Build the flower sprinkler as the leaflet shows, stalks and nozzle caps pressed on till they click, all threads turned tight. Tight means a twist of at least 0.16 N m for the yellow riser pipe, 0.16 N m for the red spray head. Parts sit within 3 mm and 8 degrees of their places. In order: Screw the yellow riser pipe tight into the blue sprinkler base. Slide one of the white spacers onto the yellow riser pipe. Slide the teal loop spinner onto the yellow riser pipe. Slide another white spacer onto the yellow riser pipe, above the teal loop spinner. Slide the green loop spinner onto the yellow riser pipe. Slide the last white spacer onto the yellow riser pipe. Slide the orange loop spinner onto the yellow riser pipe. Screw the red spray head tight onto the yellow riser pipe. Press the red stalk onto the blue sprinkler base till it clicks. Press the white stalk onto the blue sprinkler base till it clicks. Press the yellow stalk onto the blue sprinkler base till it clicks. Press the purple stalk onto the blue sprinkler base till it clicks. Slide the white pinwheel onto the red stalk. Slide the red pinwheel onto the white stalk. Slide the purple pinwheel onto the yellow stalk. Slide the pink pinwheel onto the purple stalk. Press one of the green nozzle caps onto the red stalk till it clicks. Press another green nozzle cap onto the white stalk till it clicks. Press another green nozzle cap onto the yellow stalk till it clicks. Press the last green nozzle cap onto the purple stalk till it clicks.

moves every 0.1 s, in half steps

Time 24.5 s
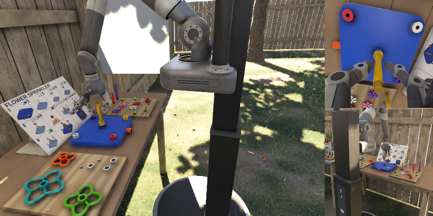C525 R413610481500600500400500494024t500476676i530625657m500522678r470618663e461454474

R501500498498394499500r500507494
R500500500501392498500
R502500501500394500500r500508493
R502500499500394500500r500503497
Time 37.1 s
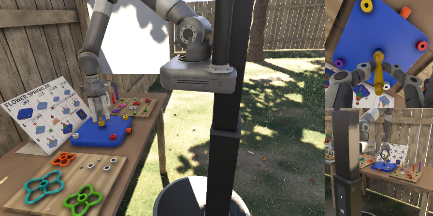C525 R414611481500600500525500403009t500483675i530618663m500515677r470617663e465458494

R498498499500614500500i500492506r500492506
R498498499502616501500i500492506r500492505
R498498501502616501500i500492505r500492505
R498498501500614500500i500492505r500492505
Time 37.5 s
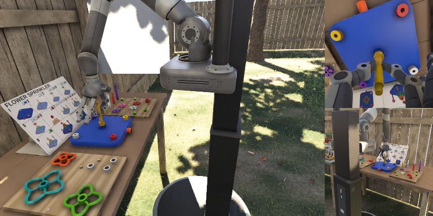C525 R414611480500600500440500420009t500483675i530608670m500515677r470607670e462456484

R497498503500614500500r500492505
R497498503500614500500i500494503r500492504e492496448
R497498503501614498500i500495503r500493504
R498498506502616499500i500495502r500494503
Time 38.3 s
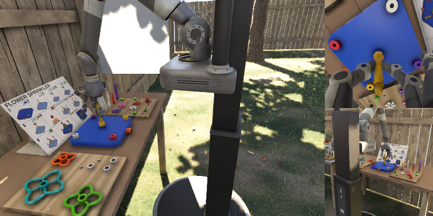C525 R413611480500600500434500575009t500483675i530597676m500515677r470595676e459456464

R503498505501616498500
R505498505500614500500
R505498505500614500500
R505498504501616498500
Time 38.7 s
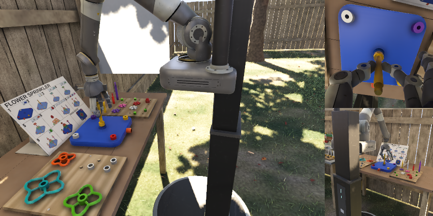C525 R413611481500600500517500598009t500483675i530595676m500514677r470595676e457458453

R505498504501616498500
R506498502500614500500
R506498502500614500500
R504498501500616500500
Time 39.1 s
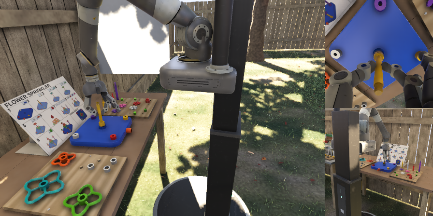C525 R414612481500600500588500548009t500483675i530595676m500514677r470595676e456463440

R504498499501616498500
R504498499500616500500
R502498499500614500500
R502498499500612500500
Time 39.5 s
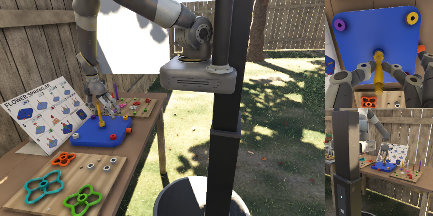C525 R414612481500600500592500462009t500483675i530595676m500515677r470595676e455471427

R501498498500608500500
R501498498500572500500
R500498500500526500500
hold
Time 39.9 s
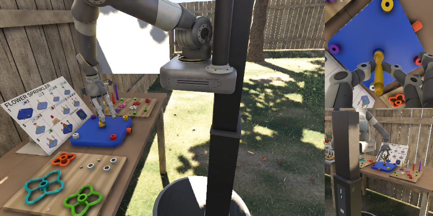C525 R414612481500600500568499426009t500483675i530595676m500515677r470595676e455476420

hold
Rt500517493m500474488
R498496499t500503499m500495499
Rt500499500m500501500
R500496500502492501500t500498500m500502500
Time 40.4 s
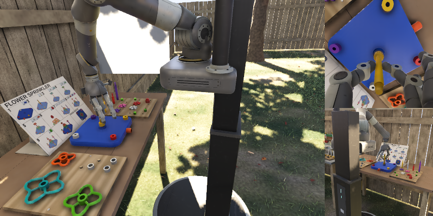C525 R414611481500600500568499427012t500481676i530595676m500516678r470595676e455476420

R501498498500452500500t500497499m500502499
R502500499500410500500t500497499m500502499
R501500502499390502500t500497499
R501500502500388500500
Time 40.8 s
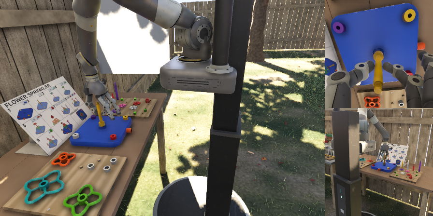C525 R414611481500600500597500476018t500478675i530595676m500519677r470595676e455470428

R502500501500388500500t500499500i500510495m500502500r500510495
R500500500498388499500t500499501i500517491m500502501r500517491
R499498502500388500500t500499501i500521487m500502501r500517490
R499498502500388500500t500499501i500517487m500502501r500515490
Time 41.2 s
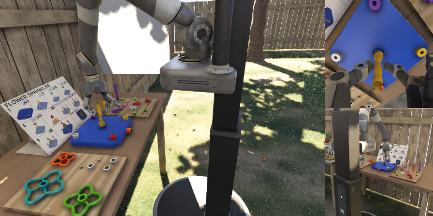C525 R414611481500600500580500559022t500476675i530612668m500521678r470610669e456463440

R500500500500390500500i500510492r500511491
R500500500500390500500i500508493r500510492
R500498500500388500500i500507493
R500500500498388499500
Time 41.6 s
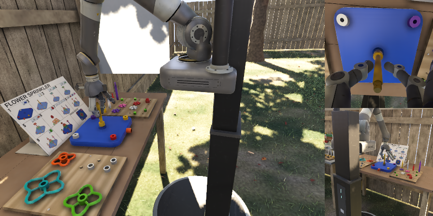C525 R414611481500600500507500600023t500476676i530619662m500522678r470621660e457458452

R498500499498390499500i500503497r500504497
R500500500500390500500i500503497
R500498500500390500500i500503497
R500498500500390500500i500503497
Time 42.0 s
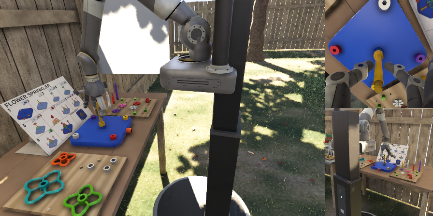C525 R414611481500600500428500570023t500476676i530617664m500522678r470624658e459456463

R500500500500390500500
R500502500501390498500i500505496
R500500500501390498500i500506495
R501500498498388499500
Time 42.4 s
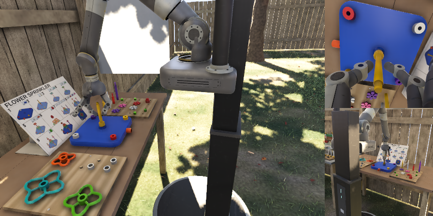C525 R414611481500600501400500490023t500476676i530618663m500522678r470624658e460455472

R502500499498388499500i500505496
R502500501500390500500i500505496
R500500500500390500500i500505496
R500500500500390500500i500503497
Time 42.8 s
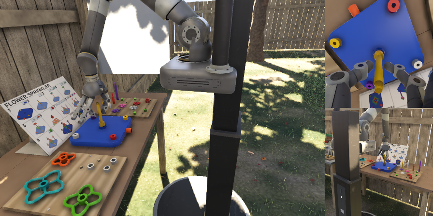C525 R414611481500600500443500418023t500476676i530622659m500522678r470624658e462456482

R502500501500390500500
R502500501500390500500
R500500500500390500500i500501499
R500500500500398500500
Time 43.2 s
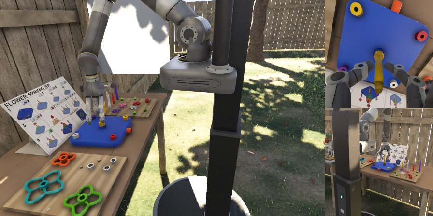C525 R414611481500600500526500403023t500476676i530624657m500522678r470624658e464458492

R502500501498438499500
R500500500498480499500
R500500500500498500500
hold
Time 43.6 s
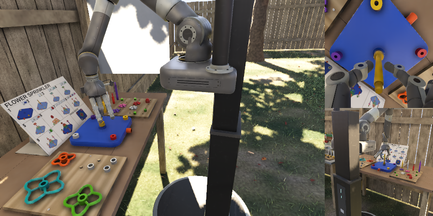C525 R414611481500600500552500415023t500476676i530624657m500522678r470624658e465459495

Rt500504500m500496500
R500500500t500505500m500495500
R500502500m500495500
Rt500505500m500495500
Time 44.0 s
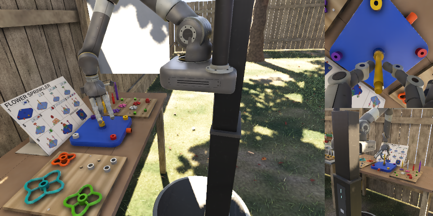C525 R414611481500600500552500414015t500479676i530624657m500518678r470624658e465459495

Rt500500501m500495500
Rt500501500m500499500
R500500500500508500500t500511495i500497503m500483492r500499501
R500500500500548500500t500522489i500493506m500468482r500496504
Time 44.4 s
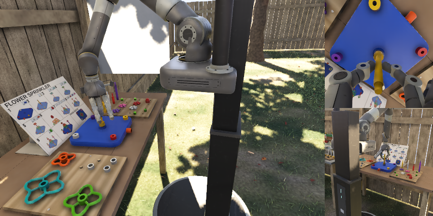C525 R414612481500600500545500411011t500481675i530623658m500515678r470623659e465459495

R500500500500590500500t500529485m500458474r500492507
R500500500500608500500i500492506m500459475r500491507
R498498499500612500500i500492506r500492506
R498498499500612500500i500492506r500492506
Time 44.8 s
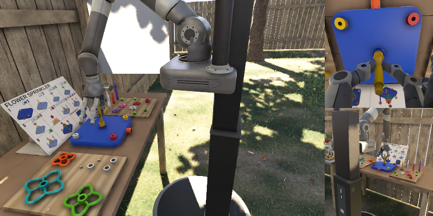C525 R414612481500600499464499407009t500483675i530613666m500515677r470613666e463457487

R499498502500610500500i500492505r500492505
R499498502502612501500i500492505
R499498502502612499500i500492505
R499498502501610498500i500492505r500495503
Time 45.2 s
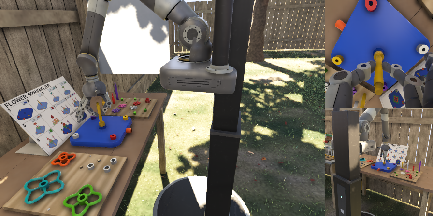C525 R414612480500600500406500467009t500483675i530604672m500515677r470606671e461456477

R499498504500610500500r500493504e492498452
R501498504500610500500
R501498504500612500500
R501498504500612500500
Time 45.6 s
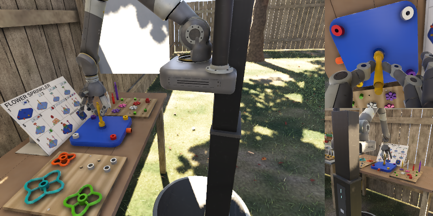C525 R414612481500600499413500550009t500483675i530599675m500515677r470599675e459456468

R501498504502610499500
R503498505501610498500
R503498503500610500500
R503498503500612500500
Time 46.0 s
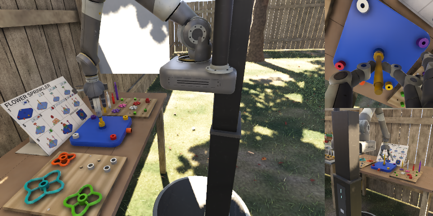C525 R413612481500600500481500598009t500482675i530599675m500514677r470599675e457457457

R503500503501612498500
R503500503501610498500
R503498503500610500500
R504498501500610500500
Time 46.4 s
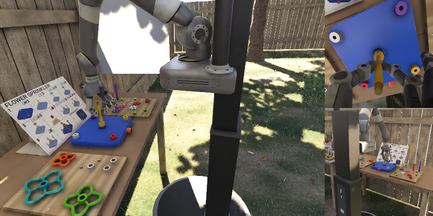C525 R414612481500600500563501578009t500482675i530599675m500515677r470599675e456461446

R504500501500612500500
R504500501501612498500
R504498501501608498500
R504498501502600501500
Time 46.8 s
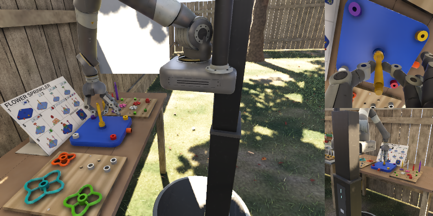C525 R414612481500600500600500505009t500483675i530599675m500515677r470599675e455467433

R502498499502588501500
R502498501500552500500
R502498501t500524488m500463479r500498501
R502498501500502500500t500527486m500459475
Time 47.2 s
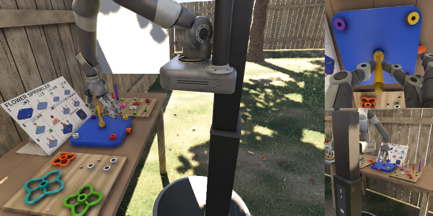C525 R414612481500600500596500473009t500482675i530599675m500515677r470598675e455471427

Rr500499500
Rr500499500
R502498501499506502500r500499500
R502498501499526502500r500498501
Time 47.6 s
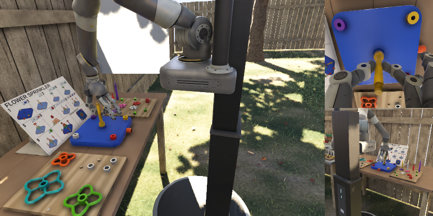C525 R414612481500600500595500470009t500483675i530599675m500515677r470597676e455471427

R502498501500542500500
R500498500500530500500
R500498500500512500500
hold
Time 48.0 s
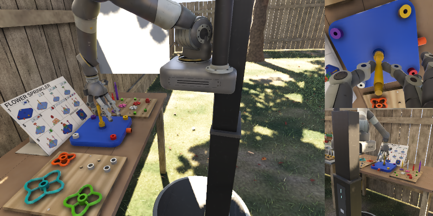C525 R414612481500600500589500454009t500483675i530599675m500515677r470595676e455473425

hold
R501496498t500521490m500468483r500499500
Rt500507497m500488495r500499500
Rt500499500m500501500r500501500
R501494498t500498500m500502500r500501500
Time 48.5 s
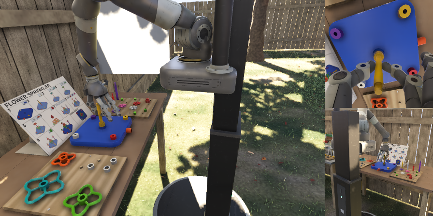C525 R414612481500600500589500454013t500480675i530599675m500516678r470596676e455473424

R500482500t500497500m500503500
R502466501t500497500m500503500
R502442501t500488500i500512492m500514500r500514492
R501422498t500486500i500518488m500515500r500521487
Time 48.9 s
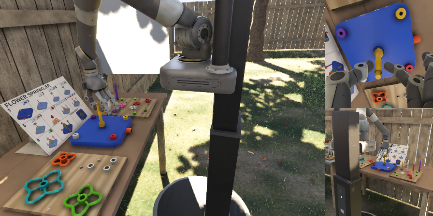C525 R414602481500600500588500453028t500474675i530605671m500525678r470603673e459468424

R502426494500498500500i500519487r500520487
R506440485500494500500i500514490r500515489
R517458461501484498500t500497500i500508493r500510492
R529472433501474498500i500505496
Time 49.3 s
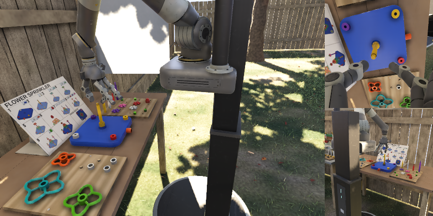C525 R417590474500600500592500462045t500465675i530622660m500533678r470622659e468458421

R540486409500466500500i500502498r500504497
R545496396500460500500i500505496
R548508393499458498500r500501499
R546516394499458498500i500502498
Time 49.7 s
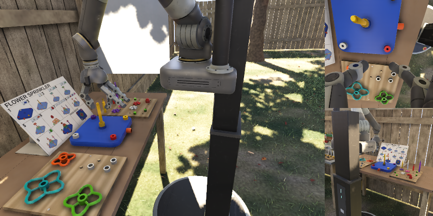C525 R427590452500600500600500491045t500465675i530625657m500533678r470624658e482450414

R545526396500460500500
R545534396500460500500r500503497
R544544400500460500500
R540556407498464499500
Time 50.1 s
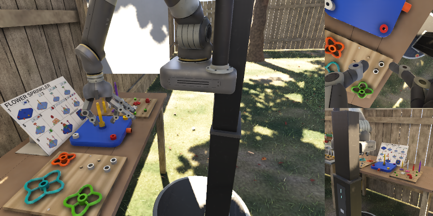C525 R437599429500600501597500522046t500465675i530624657m500533678r470622659e490449406

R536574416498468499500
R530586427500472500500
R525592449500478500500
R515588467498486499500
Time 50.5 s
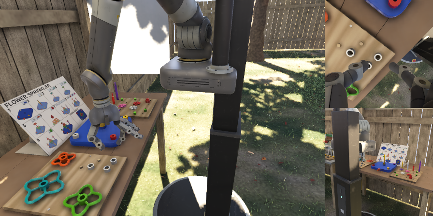C525 R443618415500600501591500541046t500465675i530624657m500533678r470622659e486459399

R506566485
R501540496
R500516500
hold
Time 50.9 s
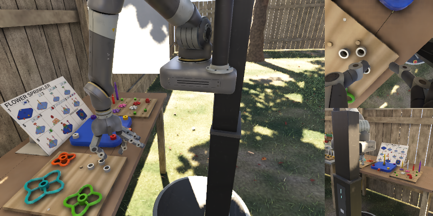C525 R443626413500600500591500542046t500465675i530624657m500533678r470622659e479466398

hold
R496500501500492500500
R489500501500482500500
R481500501500466500500
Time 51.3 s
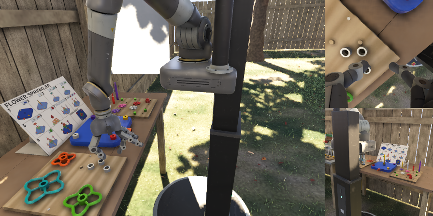C525 R442626413500600500586500551046t500465675i530624657m500533678r470622659e479466399

R473500499500450500500
R465500499500436500500
R463500498500428500500
R465498501500432500500
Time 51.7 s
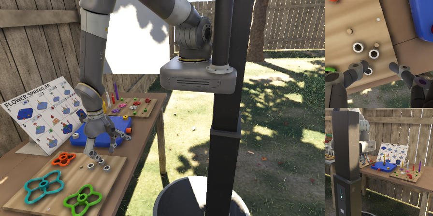C525 R434626413500600500551500586046t500465675i530624657m500533678r470622659e474466403

R469498500498444499500
R479500500498462499500
R488500499500478500500
R496500499500490500500
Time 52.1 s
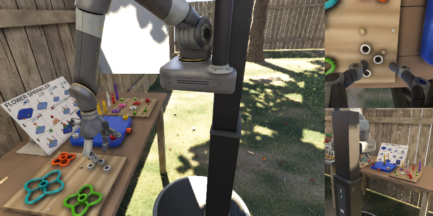C525 R430626413500600500526500596046t500465675i530624657m500533678r470622659e470467406

hold
hold
hold
R499512502t500504500m500496500r500503498
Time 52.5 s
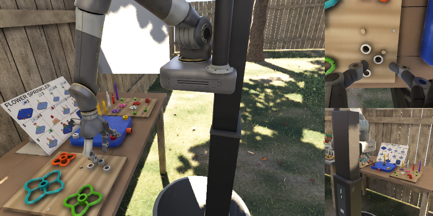C525 R430626413500600500526500596045t500465675i530624657m500533678r470622659e470467407

R498528501
R498534501m500496500
R500530500t500504500m500496500
R502520501t500504500m500496500
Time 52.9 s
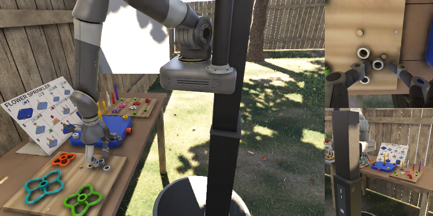C525 R430633413501600500526500596036t500469675i530624657m500528678r470624657e466472407

R500510500m500496500
R500504500t500504500m500496500
Rt500504501m500496501
Rm500496501
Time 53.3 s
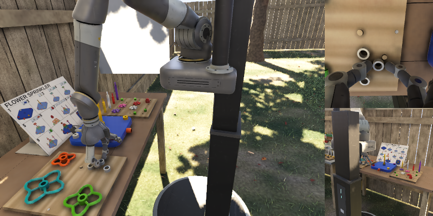C525 R430634413500600500526500596028t500473676i530624657m500524678r470625657e465473407

Rt500504500m500495500
Rt500505500m500494500
Rt500502500m500498500
Rt500504499i500499501m500493498r500498502
Rt500508497i500494505m500487495r500493506
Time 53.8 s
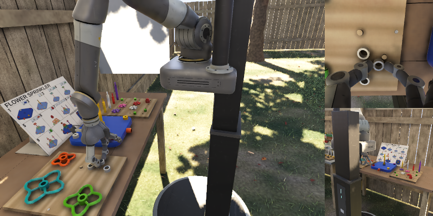C525 R430634413500600500526500596023t500475676i530624657m500521679r470624657e465473407

Rt500512495i500493506m500482492r500493506
R499490502i500492506m500483493r500492506
R501470502t500512496i500492506m500482493r500492506
R499440504i500492506r500492506
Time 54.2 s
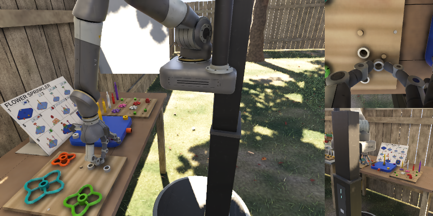C525 R430632413500600500526500596020t500476675i530616664m500520678r470616664e467470407

R497414512i500492505r500492505
R494396529500498500500i500492505r500492505
R491390547i500492505r500492505
R484396566500498500500i500492505r500492505
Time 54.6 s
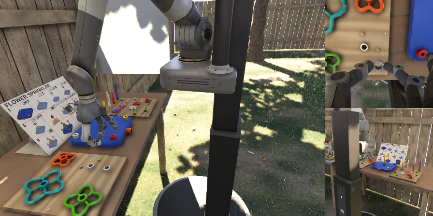C525 R428609419499600499526501597020t500476675i530606671m500520678r470605671e478455412

R480408581501496498500i500492504r500492504
R477422597501496498500
R475436607501496498500
R474450615501496498500i500496501r500497501
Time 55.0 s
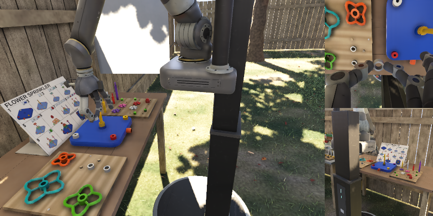C525 R424591440500600499523501597020t500476675i530598675m500520678r470597675e482444425

R471464619500496500500
R470478623500496500500
R470488623500496500500
R474502609500496500500
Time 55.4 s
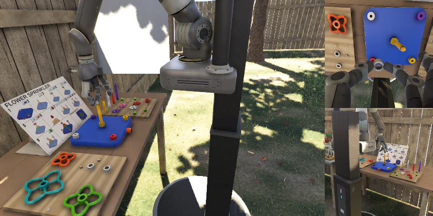C525 R417586466500600498519502598020t500476675i530594676m500520678r470595676e476442439

R479514592
R485520560500498500500
R494520529
R499512510
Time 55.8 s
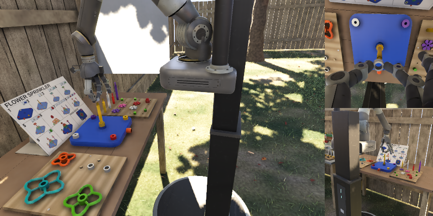C525 R414589481500600498517502598020t500476675i530594676m500520678r470595676e469446446

R499504502
hold
hold
R501504498504500501500
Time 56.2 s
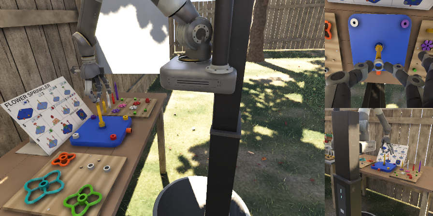C525 R414590481500600499518501598020t500476675i530594676m500520678r470595676e469447446

R499508496508500502500
R499514498
R500520500
R501522502
